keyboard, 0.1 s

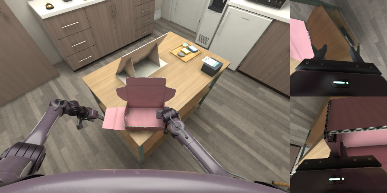R 121 741 393, 1 85 53, -100 0 3, 9. L -319 800 378, 31 94 13, -95 31 3, 75. Base. Camera 1562, 0 81 58, 100 0 0

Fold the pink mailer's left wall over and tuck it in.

R> x9 L> d9 f1 s2
